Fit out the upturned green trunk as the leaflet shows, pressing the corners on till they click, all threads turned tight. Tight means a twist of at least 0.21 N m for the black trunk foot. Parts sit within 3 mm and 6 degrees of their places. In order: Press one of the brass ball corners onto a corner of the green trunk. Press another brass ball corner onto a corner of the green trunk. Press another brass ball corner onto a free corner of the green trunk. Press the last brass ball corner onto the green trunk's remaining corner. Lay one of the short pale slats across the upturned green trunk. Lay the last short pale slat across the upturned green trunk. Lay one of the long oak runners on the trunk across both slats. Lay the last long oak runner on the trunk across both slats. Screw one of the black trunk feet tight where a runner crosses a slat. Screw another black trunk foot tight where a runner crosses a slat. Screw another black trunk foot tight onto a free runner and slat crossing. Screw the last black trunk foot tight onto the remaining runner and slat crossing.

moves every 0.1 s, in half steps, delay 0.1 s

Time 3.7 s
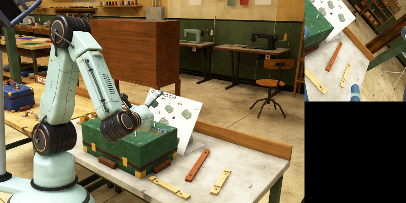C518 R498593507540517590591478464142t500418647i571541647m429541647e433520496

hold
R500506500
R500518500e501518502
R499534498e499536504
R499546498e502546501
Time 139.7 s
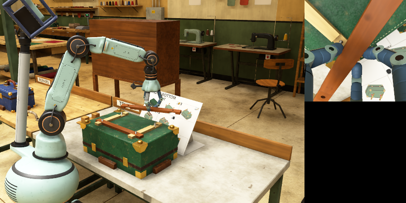C518 R491626620500600500545500589029t500471647i516512644m485512644e407544603

R431526536500534500500
R436526532501528502500
R447522527501520502500t500510497i497495498m504495498
R469514517
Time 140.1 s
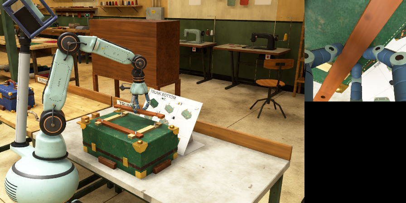C518 R478631627500600499562500578029t500471647i516512644m485512644e400541603

hold
hold
hold
R514514506501502504500
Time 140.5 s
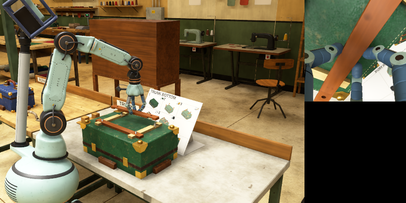C518 R474633629500600500566500575029t500471647i516512644m485512644e398541602

R526528512500502506500
R525534510498500507500
R516532506499500504500
R507524502
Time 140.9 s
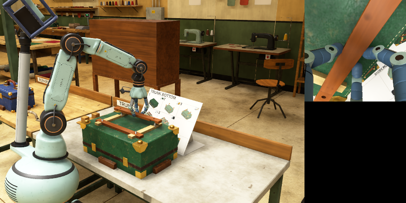C518 R478639631495600499566504575029t500471647i516512644m485512644e407544606

R502512499
R501504498
R503502497
R502504499
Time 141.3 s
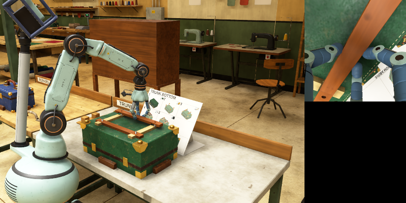C518 R479642631495600499566504575029t500471647i516512644m485512644e408544606

R500506500
hold
hold
Rm502494498
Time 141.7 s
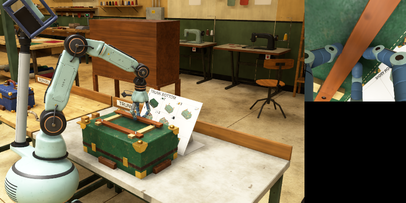C518 R479643631495600499566504575029t500471647i516512644m486512644e408544606

hold
R500500500
R500504500
R502510499
R501510502
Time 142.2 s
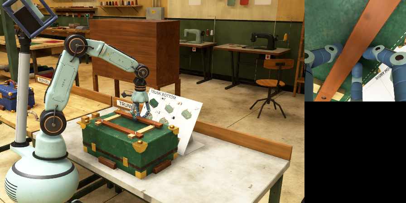C518 R479644631495600499566504575029t500471647i516512644m486512644e409545606

R499504502
R498502501
R498504499
R499504496
R499506498
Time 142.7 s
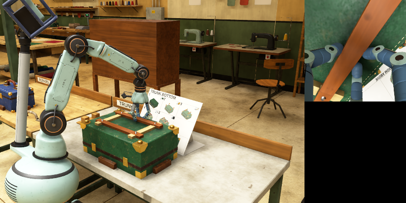C518 R479644631495600499566504575029t500471647i515512644m486512644e409545606

R500510500
R500514500
Rm501493499
hold
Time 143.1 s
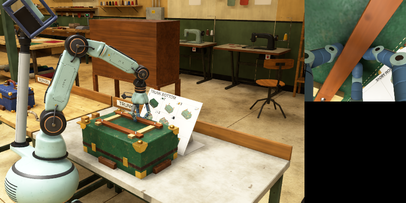C518 R479645631495600499566504575028t500471647i514512643m487512643e409545606

hold
R502504499
R502502501
hold
R501504502i500495499m500493499
R499504502
R496504501
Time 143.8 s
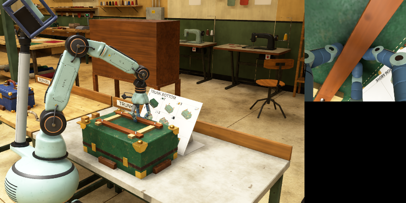C518 R479645631495600499566504575028t500471647i514512643m487512643e409545607

hold
R496504499
R497504497
R501502496
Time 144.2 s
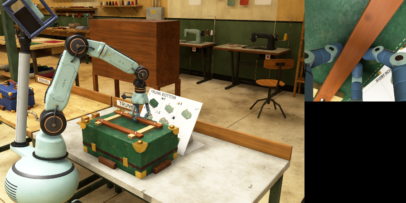C518 R479645631495600499566504575028t500471647i514512643m487512644e409545606

R503500497
R504500499t500511496i501494500m499492499
R502500501
R501502502
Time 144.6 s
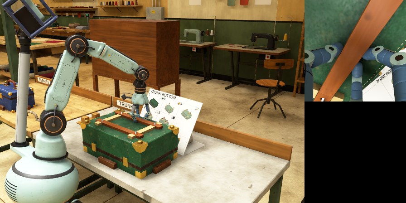C518 R479646631495600499566504575028t500470647i515512644m487512644e409545606

hold
hold
R502502501
R504502501
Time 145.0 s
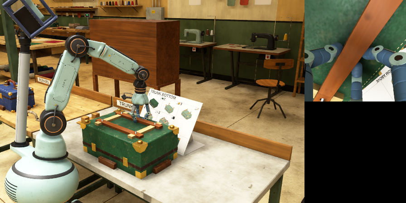C518 R479646631495600499566504575028t500470647i515511644m486511644e409545607

R503502503
R499502504
R497502503
R494502502
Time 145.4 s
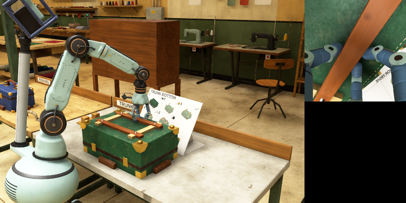C518 R479646632495600499566504575028t500470647i515511644m486511644e410545607

R496502499
R496502495
R498502494
R501502496t500511497i498496498m502495498
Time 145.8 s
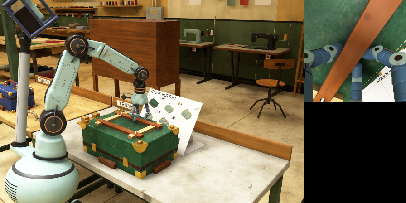C518 R479646631495600499566504575028t500470647i515511644m486511644e409545606

R503502495
R505502496
R502502501
R501502504
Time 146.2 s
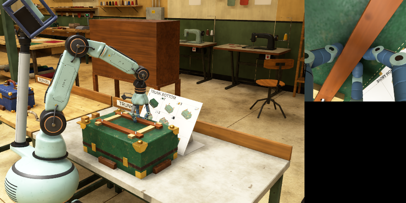C518 R479646631495600499566504575028t500471647i515512644m487512643e409545607

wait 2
Rt500508498i499496499m501496499
Rt500503500i500499500m500498500
Rt500499500i501501500m499500500
Rt500497500i503502500m497502500
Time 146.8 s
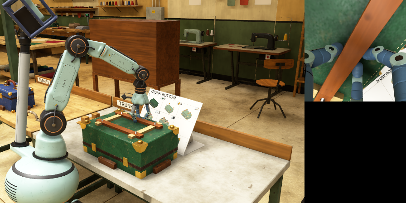C518 R479646631495600499566504575029t500470647i515513644m487513644e409545607

Rt500495500i505502500m495502500
Rt500484500i520508502m479509502
Rt500482499m479508502
Rt500484499m480507502
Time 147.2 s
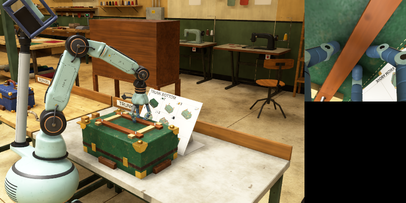C518 R479646631495600499566504575049t500460647i525517645m478516644e409545607

R500504500t500499499i507503501m483506502
R500496500t500505500i503501501m485505502
R500482500t500507501i502500501m486505503
R502466499m494502501
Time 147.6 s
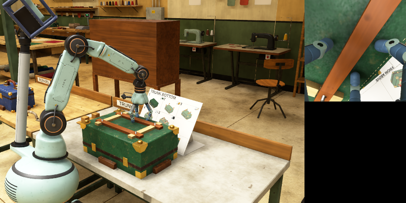C518 R479645631496600499566504575072t500455646i536522646m460522646e409545606

R500450500m504499500
R500448500m507498500
R500458500m506498500
R500474500
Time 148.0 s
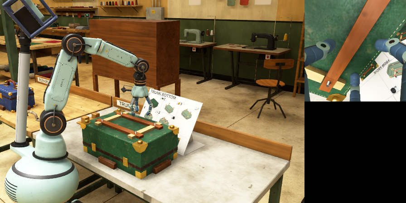C518 R479634631495600499566504575069t500458647i536521647m462522647e405543605

R502490499m502499500
hold
R500500500
hold
Rt500498500i502501500m499501500
Rt500488502i510505502m490506502
